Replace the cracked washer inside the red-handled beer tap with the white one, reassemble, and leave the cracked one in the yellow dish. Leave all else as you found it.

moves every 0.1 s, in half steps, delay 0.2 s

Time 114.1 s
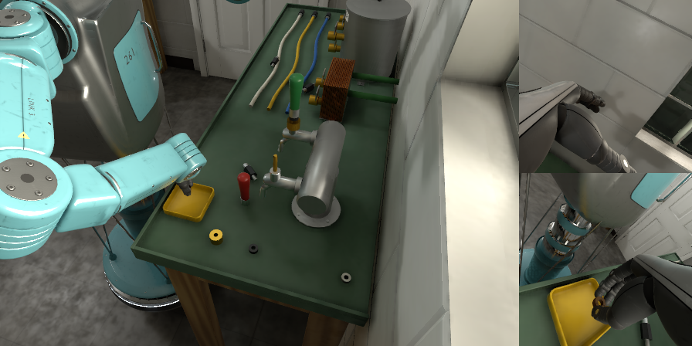C547 R452662386500600500477500597010t515534624i524560625m506560625e431577310 L513538435533535412406501465096t515512623i521394624m504394625e482586503

hold
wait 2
R502514499
R502528499500500497500
R500532500
R500530500500500500500t503509497i499493498m500496498
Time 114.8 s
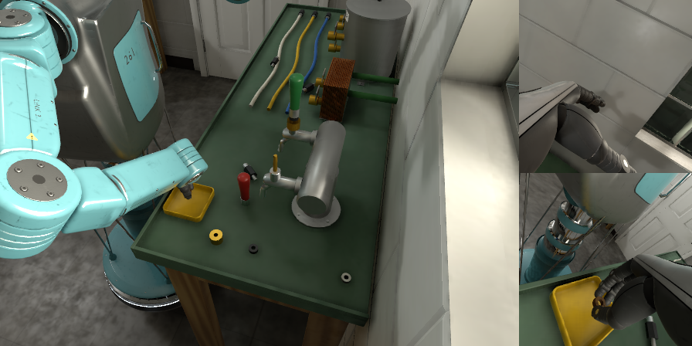C547 R452666386500600500478500597010t514534624i524560625m506560625e433578311 L513538435533535412406501465096t515512623i521394624m504394625e482586503

R500526500
R500518500
R500508500
hold
hold
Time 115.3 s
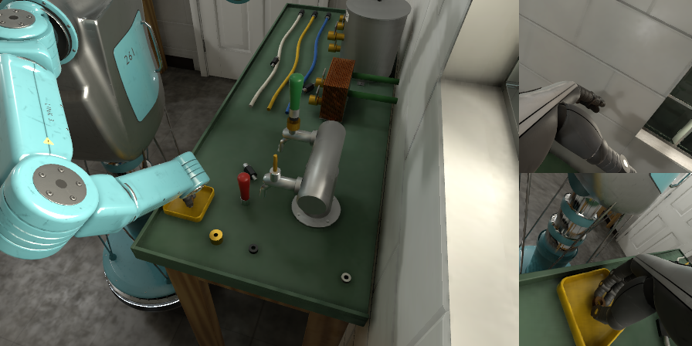C547 R452671386500600500478500597010t516534624i524560625m506559624e435581312 L513538435533535412406501465096t515512623i521394624m504394625e482586503

Rt501507498i498494498m500497499
Rt500502500i499498500m500499500
Rt500499500i500501500m500501500
Rt500499500m500502500
Rt500499500i500502500m500502500
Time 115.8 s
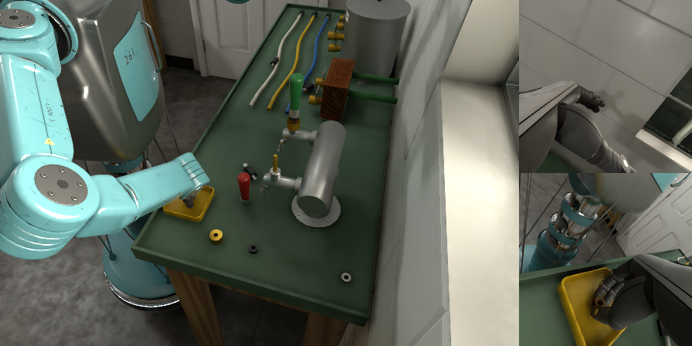C547 R452671386500600500478500597012t515533624i524561626m506559625e435581312 L513538435533535412406501465096t515512623i521394624m504394625e482586503

Rt500498500i500503500m500503500
Rt500495500i500506500m500505500
Rt500495500m500505500
hold
Rm500502501
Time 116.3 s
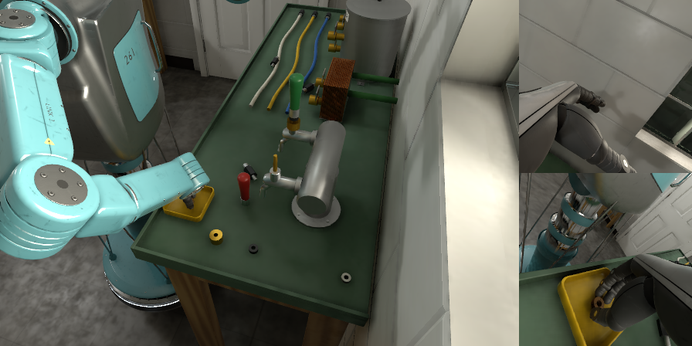C547 R452671386500600500478500597020t515529624i524566626m506564625e435581312 L513538435533535412406501465096t515512623i521394624m504394625e482586503

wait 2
R500498500
R500488500
R500472500
R500452500
R502434499500502500500
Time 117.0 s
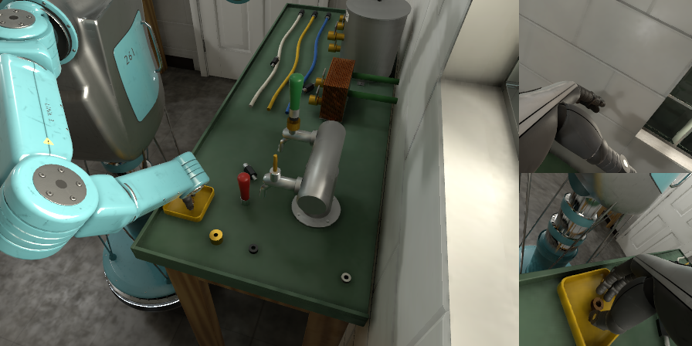C547 R452668386500600500478500597025t515527624i524568626m506567625e433580311 L513538435533535412406501465096t515512623i521394624m504394625e482586503

R511412494500510497500
R523394487498520494500
R538388477497526492500
R554394468498530491500
R569404458501534492500
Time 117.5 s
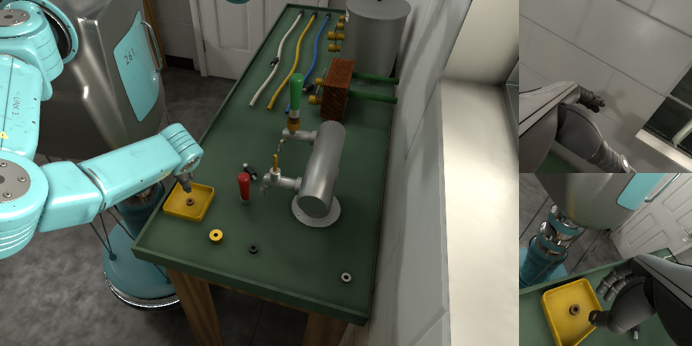C547 R457644383504600499490502599025t515527624i524568626m506567625e420572306 L513538435533535412406501466096t515512623i521394624m504394625e482586503

R579414452501534492500
R587424449500532490500
R593432447500532490500
R598440443501534489500
R599450442501532489500
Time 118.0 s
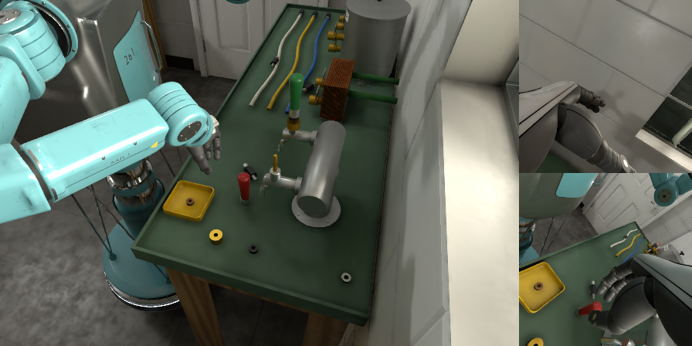C547 R476623372512599497518501598025t515527624i524568626m506567625e414568305 L513538435533535412406501465096t515512623i521394624m504394625e482586503

R601460440501532489500e528484503
R605468439503532488500e535482505
R605478439503530488500e540486509
R599494442503528490500e542492510
R576512455502518493500e533496509
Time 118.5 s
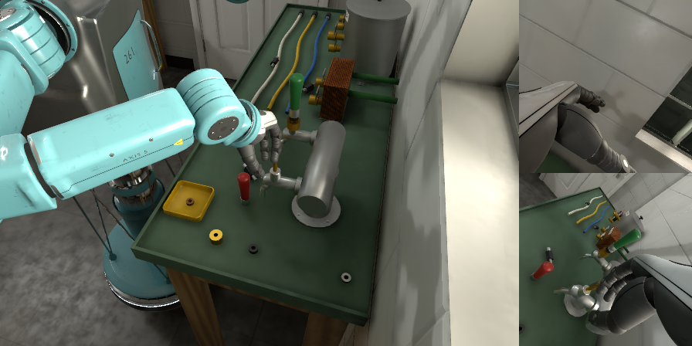C547 R504611356520598495546496589025t515527624i524568626m506567625e422564307 L513538435533535412406501465096t515512623i521394624m504394625e482586503

R549524471501508494500
R523520487
R505510496499502498500
R500502500
hold
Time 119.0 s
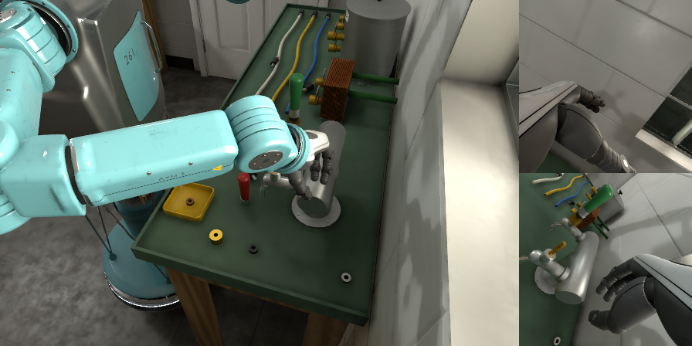C547 R519614347523597493556492583025t515527624i524568626m506567625e428564308 L513538435533535412406501465096t515512623i521394624m504394625e482586503

hold
Rt500495501i499505501m500497498
Rt499484502i497518502m499484486
Rt500471501i495530500m499476467
Rt500467498i492531497m500482461
Rt501475497i494521496m501493465
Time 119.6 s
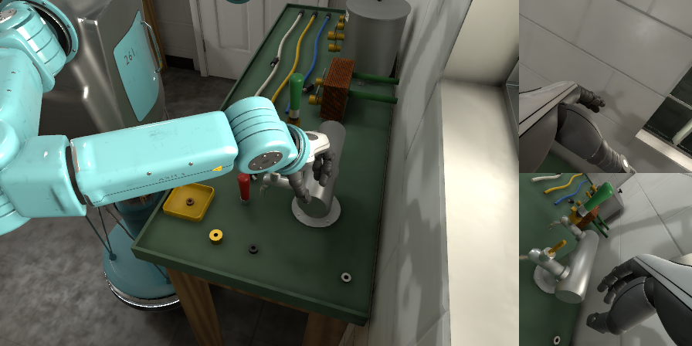C547 R518614347524597493556492583047t515507626i521591627m505546602e428564308 L513538435533535412406501465096t515512623i521394624m504394625e482586503

Rm501499483
Rt500495499m501499493
Rm500500496
R500498500t500502501i499498501
R500486500t500508501i499492501
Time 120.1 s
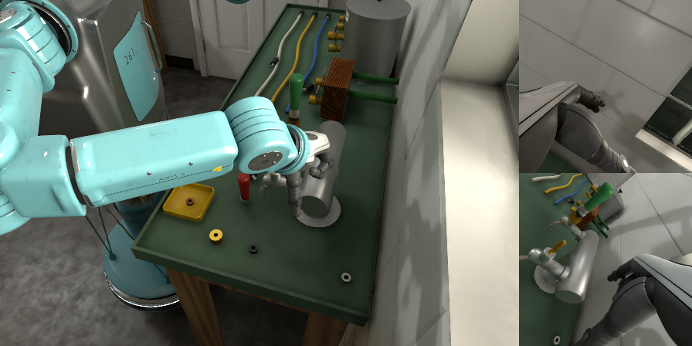C547 R518614347524597493556492583071t515488623i516606624m506543577e428564308 L513538435533535412406501465096t515512623i521394624m504394625e482586503

R498472501t500512501i499489501
R493456501500504500500t500513501i500487500
R486448501500506503500t500510501i500487492
R480454501500506503500t500505499i500487485
R479474499500506503500t500501497i501489484
